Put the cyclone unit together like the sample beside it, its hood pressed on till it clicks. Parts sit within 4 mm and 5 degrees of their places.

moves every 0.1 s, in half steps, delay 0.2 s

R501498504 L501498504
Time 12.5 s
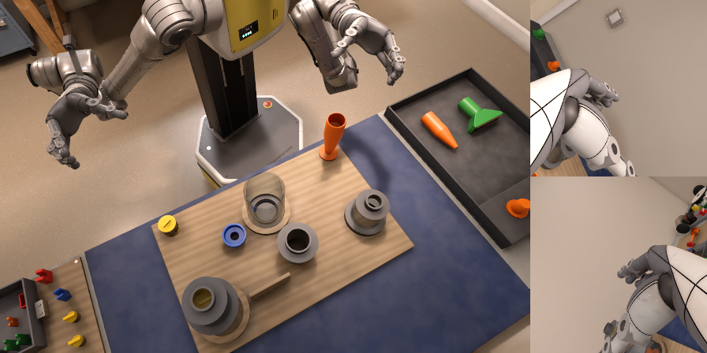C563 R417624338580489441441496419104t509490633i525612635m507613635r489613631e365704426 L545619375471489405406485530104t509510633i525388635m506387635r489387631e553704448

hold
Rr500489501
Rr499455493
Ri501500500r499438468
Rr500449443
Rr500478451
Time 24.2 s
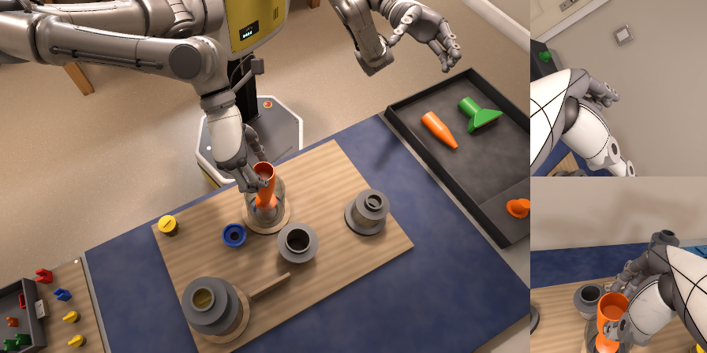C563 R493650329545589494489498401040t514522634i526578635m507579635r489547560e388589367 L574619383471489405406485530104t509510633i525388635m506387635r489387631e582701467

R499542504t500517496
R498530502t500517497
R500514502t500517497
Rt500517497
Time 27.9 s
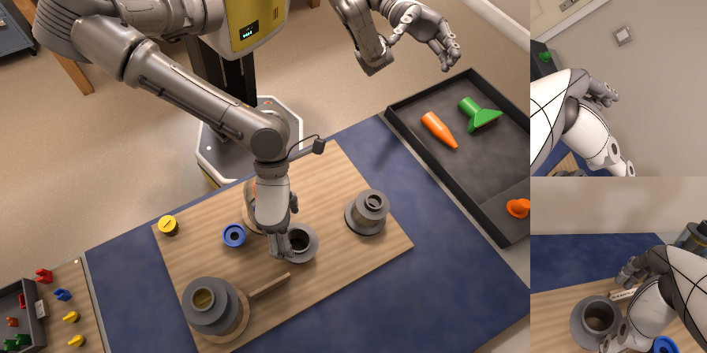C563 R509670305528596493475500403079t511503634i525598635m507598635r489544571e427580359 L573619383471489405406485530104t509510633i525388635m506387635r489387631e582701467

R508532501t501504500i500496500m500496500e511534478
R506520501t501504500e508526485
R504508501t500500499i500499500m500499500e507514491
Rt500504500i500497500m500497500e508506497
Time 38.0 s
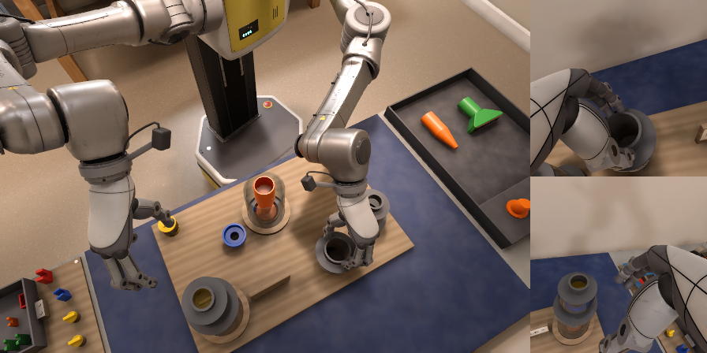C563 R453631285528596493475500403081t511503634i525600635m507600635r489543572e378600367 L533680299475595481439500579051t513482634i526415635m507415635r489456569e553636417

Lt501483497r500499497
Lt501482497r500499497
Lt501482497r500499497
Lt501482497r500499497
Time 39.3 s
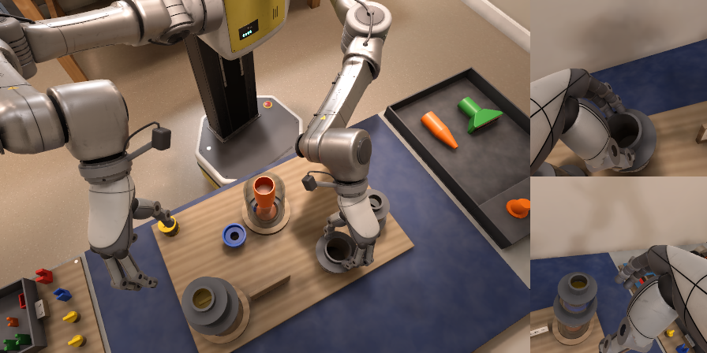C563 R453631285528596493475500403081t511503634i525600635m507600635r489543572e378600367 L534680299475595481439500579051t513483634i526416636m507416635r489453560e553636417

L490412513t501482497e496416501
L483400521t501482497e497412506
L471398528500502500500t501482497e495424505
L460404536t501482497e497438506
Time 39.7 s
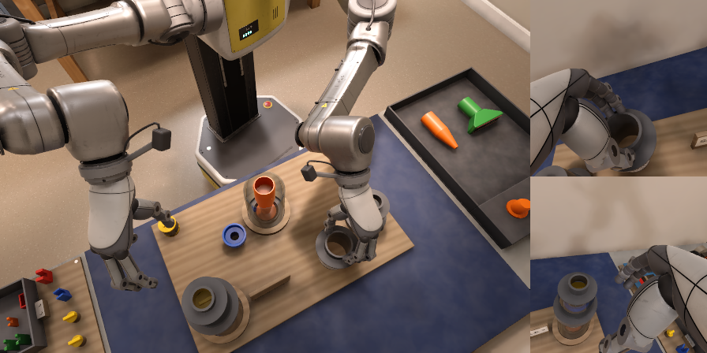C563 R453631285528596493475500403081t511503634i525600635m507600635r489543572e378600367 L533669300475595481439500579051t513483634i526416636m507416635r489453560e554624418

L451412541t501482497e497446508
L444420546500502500500t501482497e495448509
L438426551t501482497
L433434555502504500500t501482497
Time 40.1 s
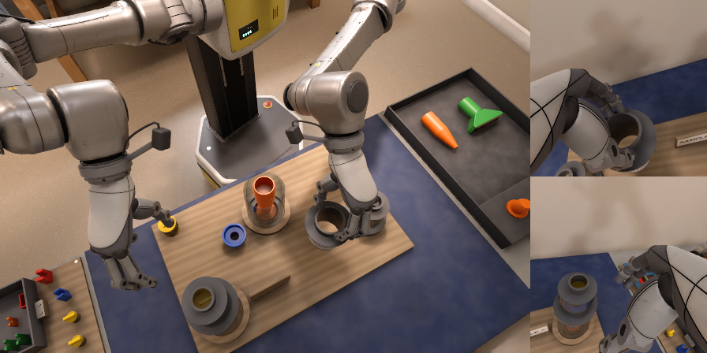C563 R453631285528596493475500403081t511503634i525600635m507600635r489543572e378600367 L525649306475595481439500580051t513483634i526416636m507416635r489453560e556609421

L427446558t501482497
L423456561t501482497m500509498e487462510
L420468565500502502500t501482497e487466508
L427490558t501482497e486482502
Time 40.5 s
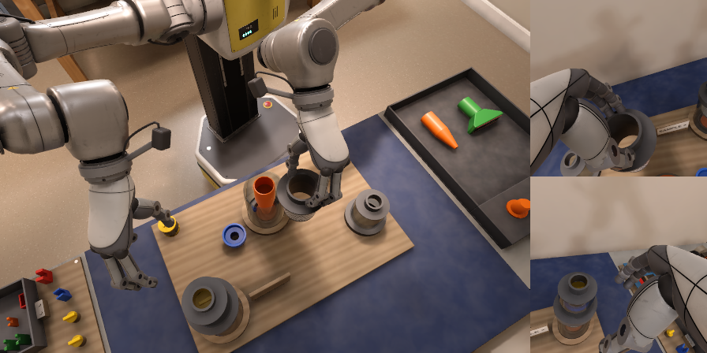C563 R453631285528596493475500403081t511503634i525600635m507600635r489543572e378600367 L510635317475595482441500581051t513483634i526416636m507416635r489453560e556599424

L445516544t501482497e490500497
L467524527t501482497
L488514514t501482497
Lt501482497
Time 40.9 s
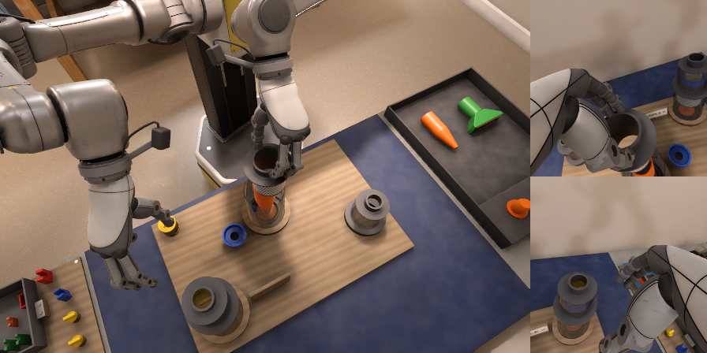C563 R453631285528596493475500403081t511503634i525600635m507600635r489543572e378600367 L495633329475595481441500581051t513483634i526416636m507415635r489453560e555593425

L501498504t501482497
L501498504500502500500t501482497
Lt501482497
Lt501482497
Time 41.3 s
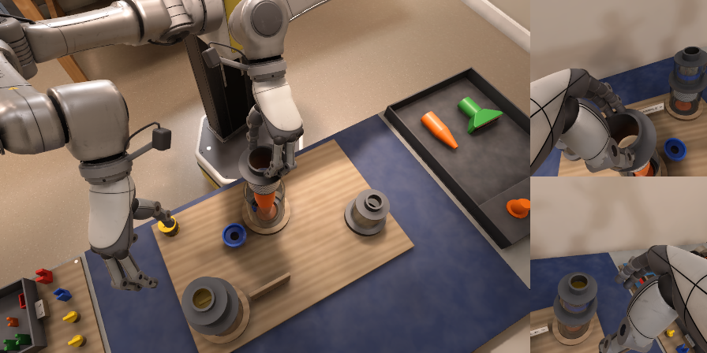C563 R453631285528596493475500403081t511503634i525600635m507600635r489543572e378600367 L494635330474595482441500581051t513483634i526416636m507415635r489453560e555594425

L500496502t501482497
L500500502t501482497
L498520502500500502500t501482497
L498542500t501482497
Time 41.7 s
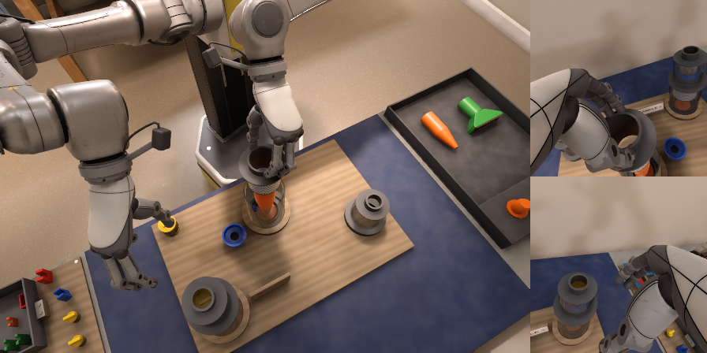C563 R453631285528596493475500403081t511503634i525600635m507600635r489543572e378600367 L494635330474595482442500582051t513483634i526416636m507415635r489453560e555594425

L500558500502500502500t501482497
L500564502t501482497
L501564504t501482497e505536489
L501562506t501482497e505534491
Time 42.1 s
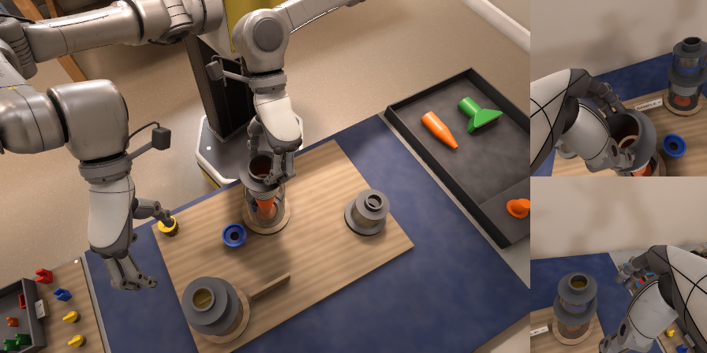C563 R453631285528596493475500403081t511503634i525600635m507600635r489543572e378600367 L494643329473595483442498582051t513483634i526416636m507415635r489453560e556599424

L499554504t501482497e501530492
L499544504t501482497
L501532504t501482497
L501522504t501482497
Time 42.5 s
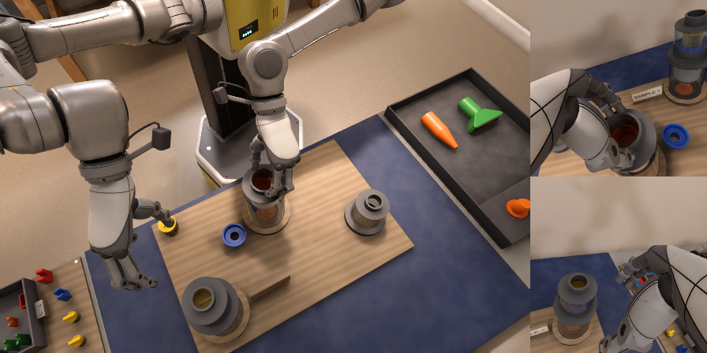C563 R453631285528596493475500403081t511503634i525600635m507600635r489543572e378600367 L494657329473595483442498582051t513483634i526416636m507415635r489453560e558606422

Lt501482497
L500500502t501482497
Lt501482497
Lt501482497
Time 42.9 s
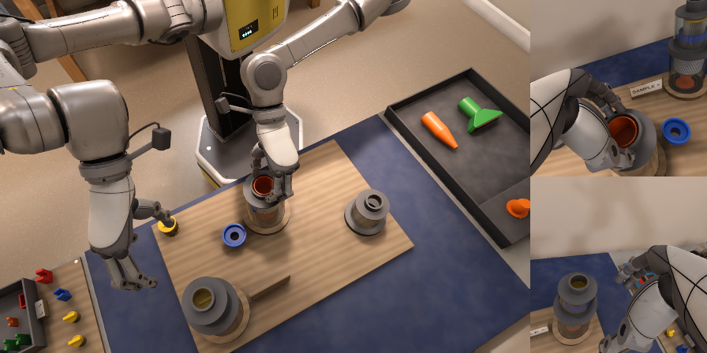C563 R453631285528596493475500403081t511503634i525600635m507600635r489543572e378600367 L494662329473595483442498582051t513483634i526416636m507415635r489453560e558609421

L501498504t501482497
Lt501482497
Lt500491499i499505499m500504499
Lt500501500i500501500m500501500
Li500499500m500499500
Li500499500
Lt500499500i500498500m500499500
Lt500501500m500499500
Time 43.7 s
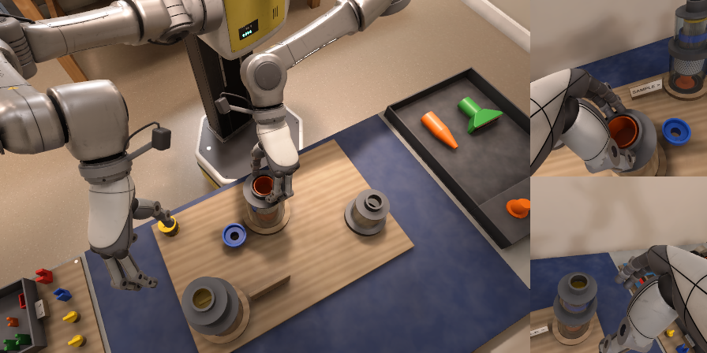C563 R453631285528596493475500403081t511503634i525600635m507600635r489543572e378600367 L494663329473595483442498582054t513485634i526416636m507415635r489453560e558609421

Lt499504500i500495500m500495500r500500501
Lt499508500i500492500m500492500r500502505
Li500492500m500493500r500503507
Lr500503507
Lt500501500r500501506
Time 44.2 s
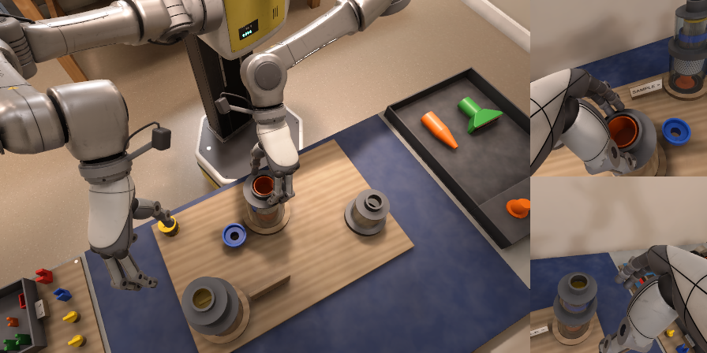C563 R453631285528596493475500403081t511503634i525600635m507600635r489543572e378600367 L494663329473595483442498582067t512491634i526408636m507408635r489455563e558609421

Li499500500
R504512514500498498500 L503480506498498500500
R510538531499494496500 L507448509498496500500r500500501
R512560545499490496500 L521426521498490502500
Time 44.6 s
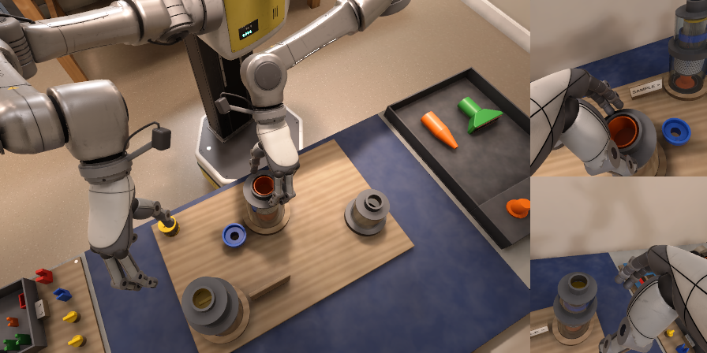C563 R453631285528596493475500403081t511503634i525600635m507600635r489543572e378600367 L494662329473595483442498581071t511493634i526405636m507406635r489457570e558609421

R515572552499486494500 L540424539496484503500e530452528
R519578554499484492500 L556434555494478503500e545454536
R519580554499484492500 L565442562492474503500e552460541
R519582552501484490500 L569450565495474505500
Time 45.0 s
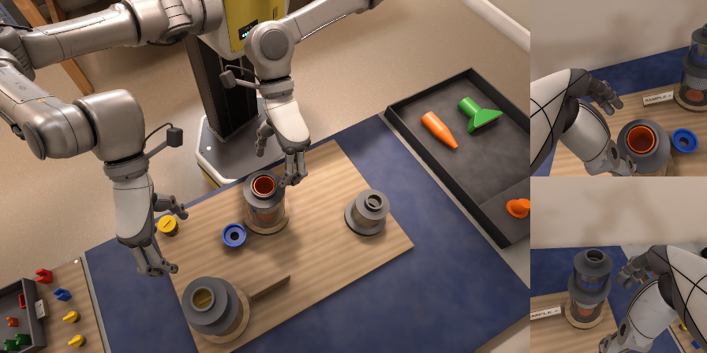C563 R457645294532594494483500401081t511503634i525600635m507600635r489543572e372606369 L500648335474594478435499576071t511493634i525405636m507406635r489457571e563602425

R521580550501484490500 L569456565495472505500
R522582545501484492500 L570460567494472503500
R522584543499484492500 L570464569494472503500e547474548
R523576535499486492500 L572466569495472505500e545474552
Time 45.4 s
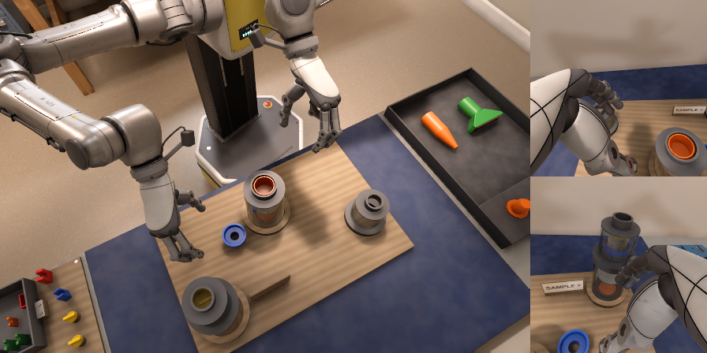C563 R462663305539592498495500400081t511503634i525600635m507600635r489543572e366613372 L515637348476591467421501561071t511493634i525405636m507405635r489457571e575594435

R521562523499490494500 L572468569495472505500e544478555
R516542514 L572472571494472503500
R509518507500498498500 L574476571496474503500
L567484564496478503500
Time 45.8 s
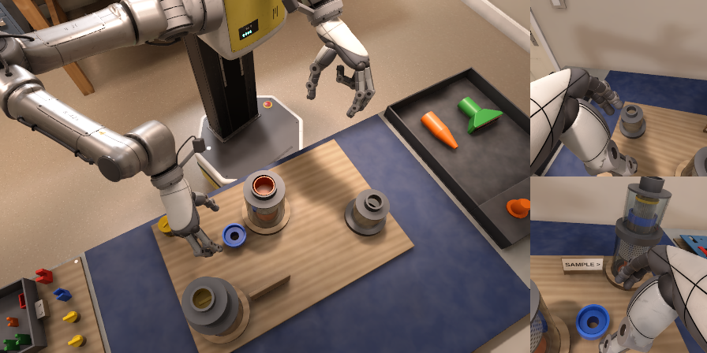C563 R467679311543590501504499400081t511503634i525600635m507600635r489543572e366614371 L530630362480589458410501543071t511493634i525405636m507405635r489457571e586589447

L556494553496482503500
R498496502 L537500537498488500500
L517502518
hold
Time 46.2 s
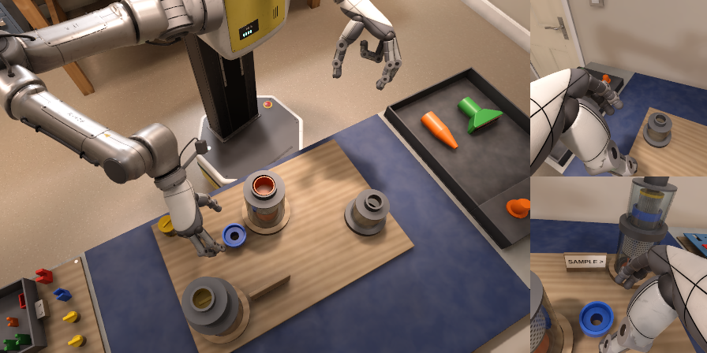C563 R467680311543590501504499400081t511503634i525600635m507600635r489543572e367613371 L544628373485586452404500529071t511493634i525405636m507405635r489457571e595588459

hold
hold
R512522502t500503500i500496500m500497500
R525546503500500502500t501504500i500495500m500495500
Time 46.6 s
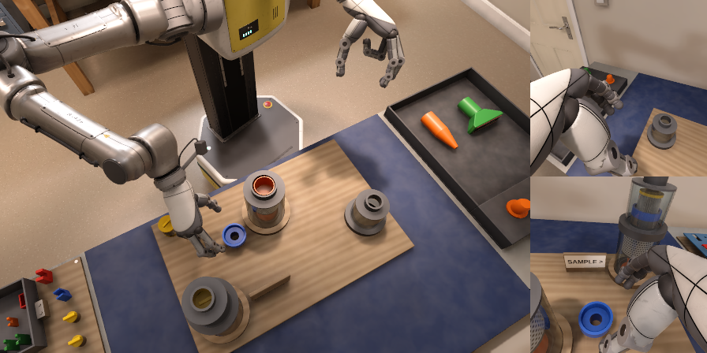C563 R467680311543590501504500400081t511503634i525600635m507600635r489543572e367613371 L545628374486587452404500528071t511493634i525405636m507405635r489457571e597588461

R527552502t501504500i500495500m500495500
R523546503t501504500i500495500m500495500
R517534504500500500500t501504500m500496500e563456473
R509522505t500503500i500498500m500498500e550466481
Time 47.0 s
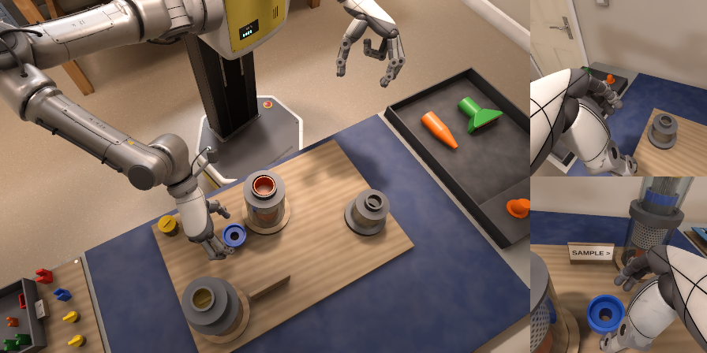C563 R472690311543590502504500400072t511507634i525594635m507595635r489543572e376605366 L545628374486587452404500528071t511493634i525405636m507405635r489457571e597588461

R504508503t500508500i500496500m500496499r500501498
Rt499500500i500499500m500499500r500501500
Rt500499500
Rt500501500i500498500m500499500r500499501
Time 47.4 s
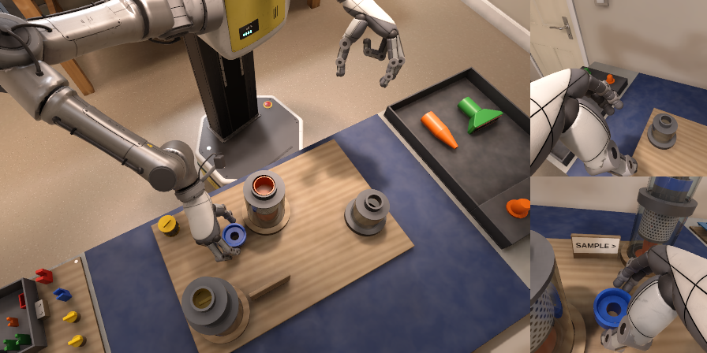C563 R474694311543590502505500400061t512513634i525590635m507590635r489544571e385599362 L545628374486587452404500528071t511493634i525405636m507405635r489457571e597588461

Rt501504500i500495500m500495500
Rt501505500
Rt501504500i500495500m500495500
Rt501504500i500495500m500495500
Rt500499500i500501500m500495500 L501498504
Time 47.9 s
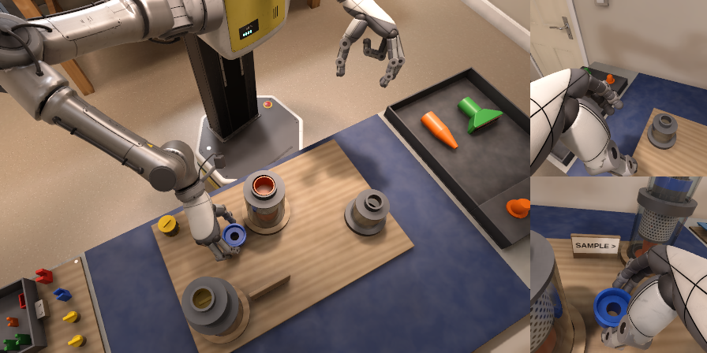C563 R474694311543590502505500400056t513514634i525586635m507587635r489543572e385599362 L545628374486587452404500528071t511493634i525405636m507405635r489457571e597588461

Rt500502500i500499500m500499500
Rt501509499i500497499m500498499r500501498
Rt501515498i500493499m500496498r500500497
Rt501515498m500494498r500500497
Rt501515498i499492499m500492498r500500497
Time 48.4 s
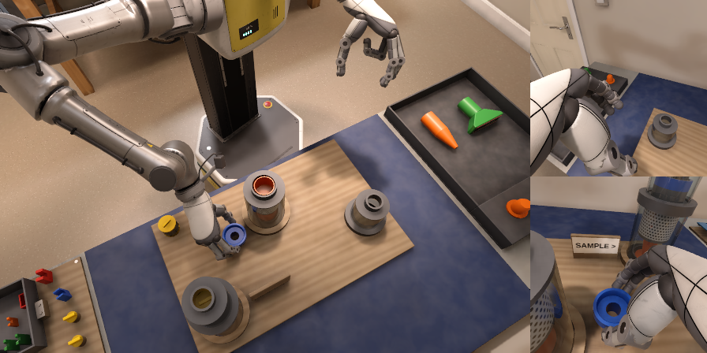C563 R474694311543590502505500400052t513516634i526584635m507584635r489544570e385599362 L545628374486587452404500528071t511493634i525405636m507405635r489457571e597588461

Rt501515498m499492499r500500497
Rt501515498r500500497
Rt501515498m500493499r500500497
Rt501515498r500501497
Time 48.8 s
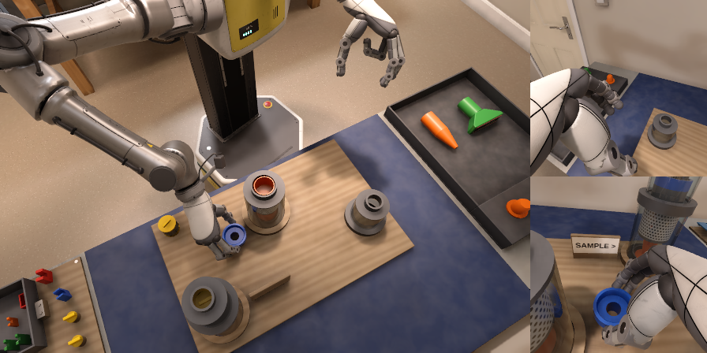C563 R474694311543590502505500400051t513516634i526584635m507583635r489543566e385599362 L545628374486587452404500528071t511493634i525405636m507405635r489457571e597588461

R500494502t501515498r500501497
R500474502500502500500t501515498
R500450502500504500500t501515498r500501498
R501422506500510500500t501515498
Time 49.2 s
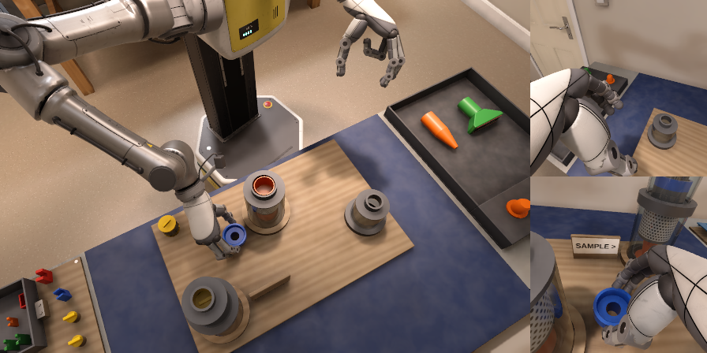C563 R474693311543590502504500400051t513516634i526584635m507583635r489544562e385599362 L545628374486587452404500528071t511493634i525405636m507405635r489457571e597588461

R501402508500518500500t501515498r500501499
R506394511500522502500t501515498r500502499
R510392513500522502500t501515498
R517390518500524502500t501515498
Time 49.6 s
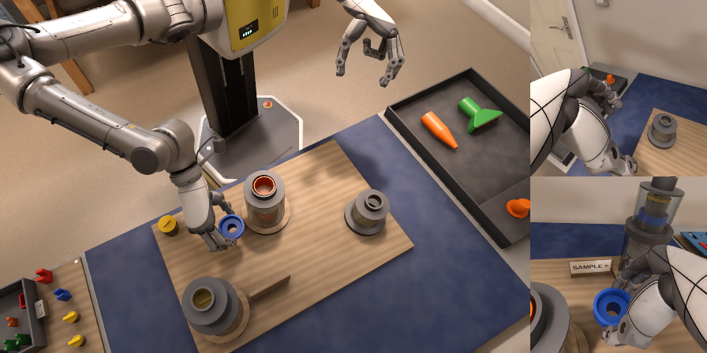C563 R474676311543590498494500400051t513516634i526584635m507583635r489546561e377603366 L545628374486587452404500528071t511493634i525405636m507405635r489457571e597588461

R519392524500526502500t501515498
R529396532500526502500t501515498
R540408541500524500500t501515498e559424502
R556440557500524502500t501515498e581412503
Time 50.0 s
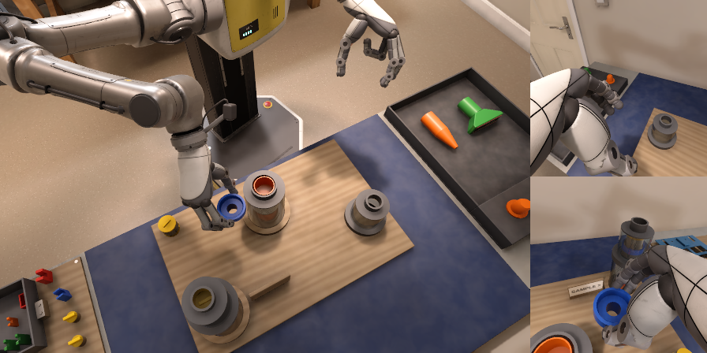C563 R477654315541591490476500403051t513516634i526584635m507583635r489547560e378599367 L545628374486587452404500528071t511493634i525405636m507405635r489457571e597588461

R567476566500522502500t501515498
R558510557500518502500t501515498
R538532539500512500500t501515498
R517526520t501515498
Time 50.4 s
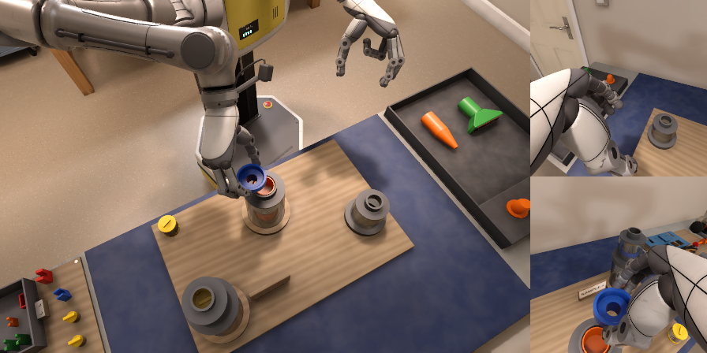C563 R489644326538591484460500408051t513516634i526584635m507583635r489547560e394582368 L545628374486587452404500528071t511493634i525405636m507405635r489457571e597588461

R503510508t501515498
R499498504500500500500t501515498
Rt501515498
R503500504t501515498
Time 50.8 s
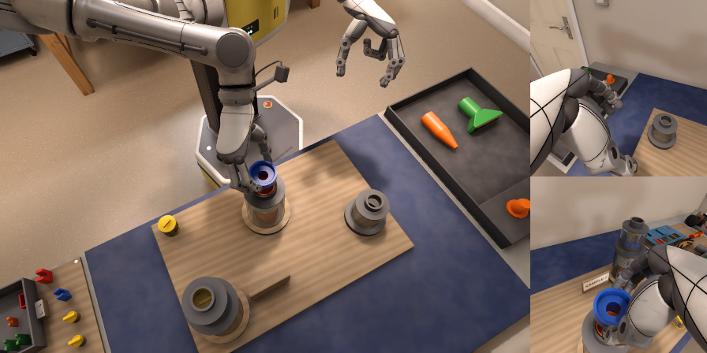C563 R493649329537591482456500410051t513516634i526584635m507583635r489547560e404576368 L545628374486587452404500528071t511493634i525405636m507405635r489457571e596588460

R501520504496500501500t501515498
R497538506494500499500t500515498
R497544506496500499500t500515498
R499538504498500500500t500515498
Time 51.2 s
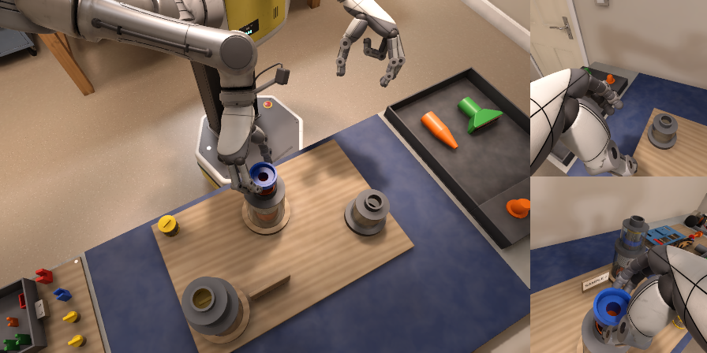C563 R493652329537591481456499410051t513516634i526584635m507583635r489547560e405575368 L545628374486587452404500528071t511493634i525405636m507405635r489457571e597588461

R500528502t500515498
R500518502t500515498
R499508504t500515498
Rt500515498
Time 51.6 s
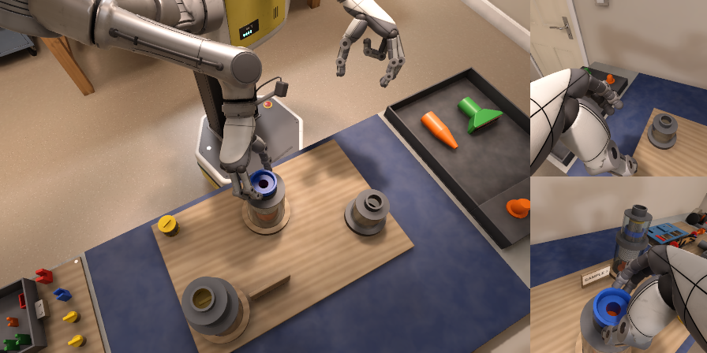C563 R493660329537591479456497410051t513516634i526584635m507583635r489547560e409575366 L545628374486587452404500528071t511493634i525405636m507405635r489457571e597588461

Rt500515498
Rt500515498
Rt500511499i500494500m500495499
Rt500504500i500498500m500498500
Rt500499500i500501500m500501500
hold
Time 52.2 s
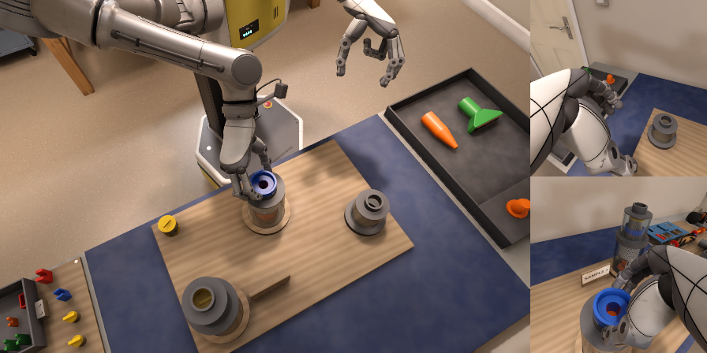C563 R492660330537591480456498410051t513516634i526584635m507583635r489547560e409575366 L545628374486587452404500528071t511493634i525405636m507405635r489457571e597588461

Rt500499500i500501500m500501500
Rm500501500
Rt500497500i500503500m500503500
Rt499494500i500506500m500507500r500498503
Rt499493500i500508500m500509500r500497507
Rr500497507
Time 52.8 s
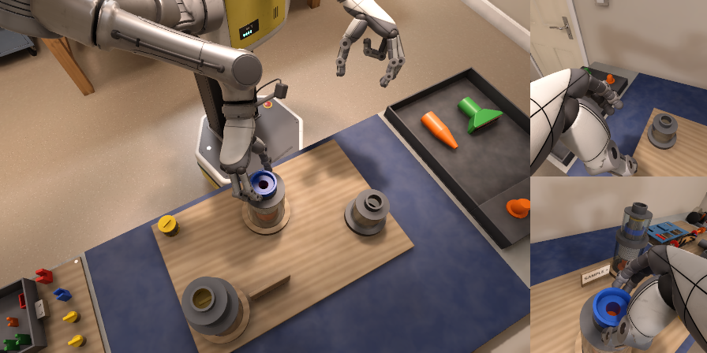C563 R492660330537591480456498410056t513514634i526586635m507586635r489547560e409575366 L545628374486587452404500528071t511493634i525405636m507405635r489457571e597588461

Rr500499506
Rr500500504
R498492502r500500503
R493464505500504500500e482504502
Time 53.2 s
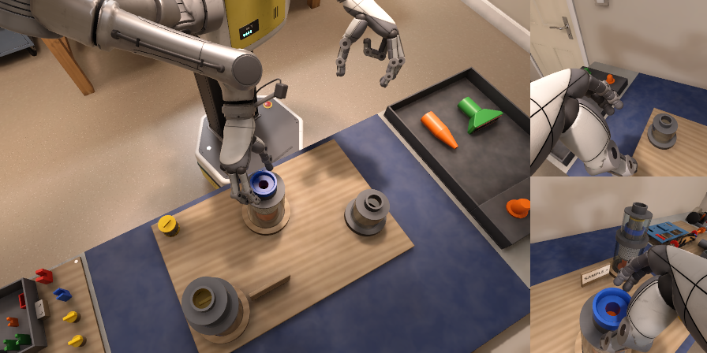C563 R492660330537591479456497410071t511507634i526594635m507595635r489544568e409575366 L545628374486587452404500528071t511493634i525405636m507405635r489457571e597588461

R481440507500508500500
R448454505500518498500
R418486503500528498500t500502500i500499500m500498500
R407514500500534500500t500503500i499498500
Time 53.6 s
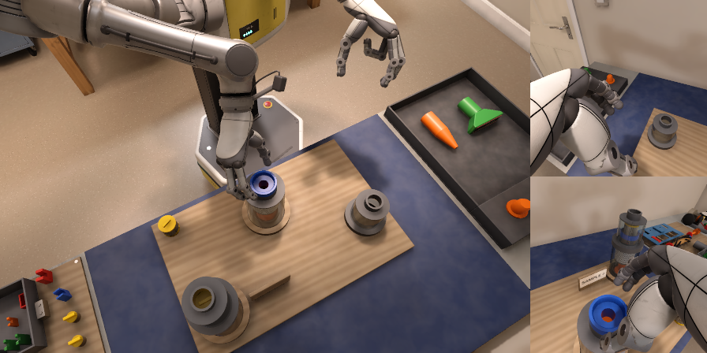C563 R490654330536591479454498411072t511507634i526594635m507595635r489544571e405576367 L545628374486587452404500528071t511493634i525405636m507405635r489457571e597588461

R409528500500536500500t500508500i499496500m499496499r500500499
R415536501498538500500t500501500i500499500m500499500r500500501
R419538501500538500500r500500501
R421540500500536500500
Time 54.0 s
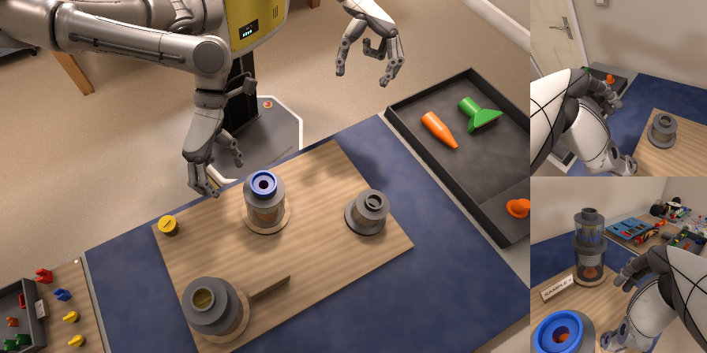C563 R472655330532590471435499424066t512510634i525592635m507592635r489544571e392583368 L545628374486587452404500528071t511493634i525405636m507405635r489457571e597588461

R421542500500536500500i500501500
R421544499500538500500
R421546497500538500500
R421552497500536502500
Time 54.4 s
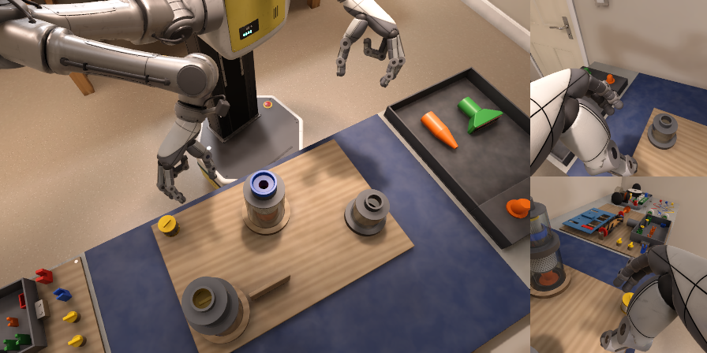C563 R455663329524590463417500444067t512509634i526592635m507592635r489544572e384592367 L545628374486587452404500528071t511493634i525405636m507405635r489457571e597588461

R423554496500534502500
R435552495498530500500
R451544493498522500500
R473524496500512500500
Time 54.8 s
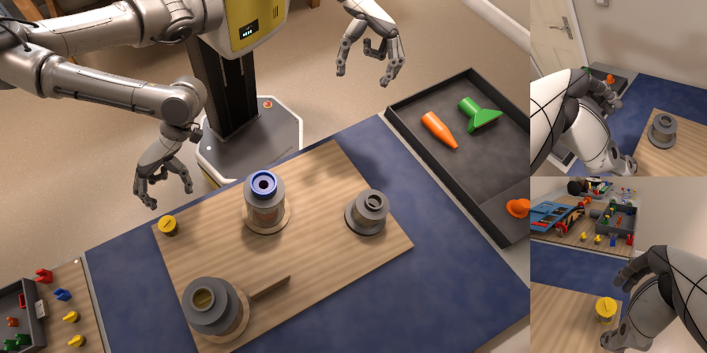C563 R438675327514590459405500468067t512509634i526593635m507592635r489544572e376603367 L545628374486587452404500528071t511493634i525405636m507405635r489457571e597588461

hold
hold
hold
R503522492t500502500i500498500m500498500e539452491
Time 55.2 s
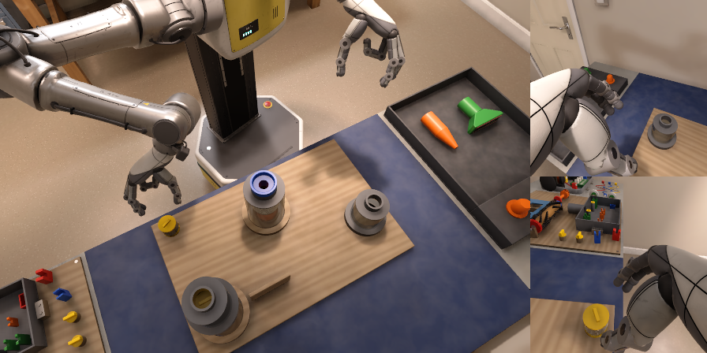C563 R431681326510590457403501478067t512509634i526593635m507592635r489544572e374607367 L545628374486587452404500528071t511493634i525405636m507405635r489457571e597588461

R505546479498500502500t501505500i500495500m500495500e576426478
R507550477i500495500m500495500e583434475
R508544481t501504500i500495500m500495500
R502532486t501504500i500496500m500496500
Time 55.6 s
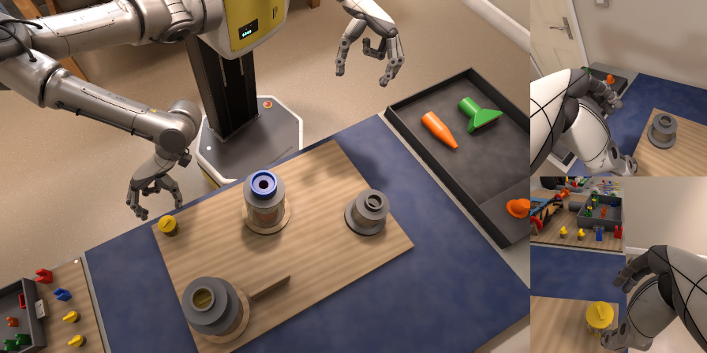C563 R431686323510590456402500478063t512511634i526590635m507590635r489544572e382598365 L545628374486587452404501528071t511493634i525405636m507405635r489457571e597588461

R501520492i500498500m500498500r500500499
R500508498t500499500i500499500m500499500r500499500
R500500500t500501500i500499500m500499500r500499500
Rt500506500i500496500m500496499r500500499
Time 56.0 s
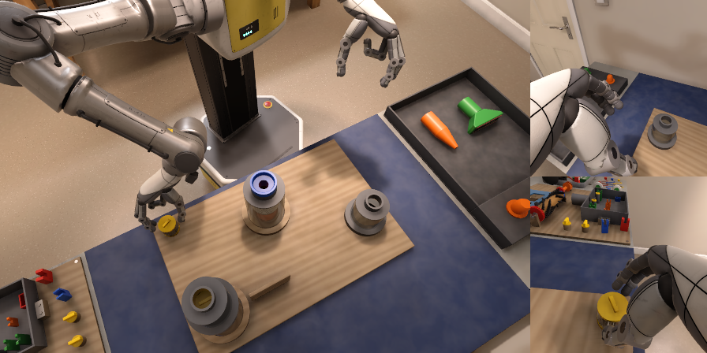C563 R432694320509590457402499478052t513517634i526585635m507585636r489544571e393593361 L545628374486587452404500528071t511493634i525405636m507405635r489457571e597588461

Rt500501500i500499500m500498500r500501500
Rt500502500i500496500m500496500
Rt501504500i500495500m500496500
Rt501504500m500495500
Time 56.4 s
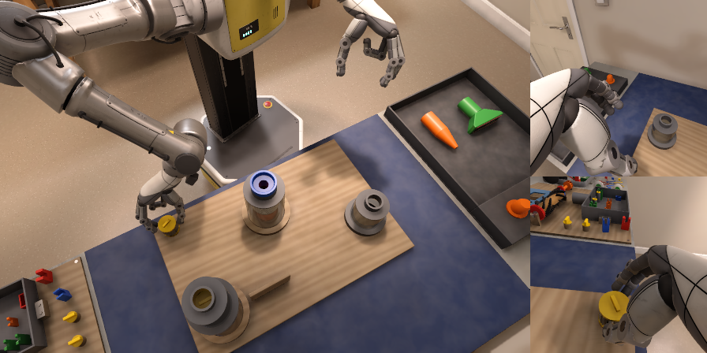C563 R433695319509590457403499478047t513519634i526583635m507582635r489543571e394593360 L545628374486587452404500528071t511493634i525405636m507405635r489457571e597588461

Rt501504500i500495500m500495500
Rt501504500i500495500m500495500
Rt500499500i500499500m500495500
Rt500505499i500498499m500499499
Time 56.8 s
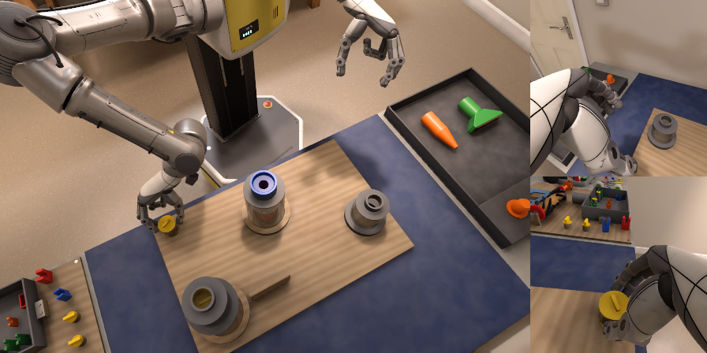C563 R432695319509590457403499478039t514522634i526578635m507577635r489544571e394593360 L545628374486587452404500528071t511493634i525405636m507405635r489457571e597588461

Rt501511498i499496499m499497498r500500497
Rt501514497i499495499m499496498
Rt501510498i499496499m500496499r500500497
Rt500509499i500494499m500495499r500500497
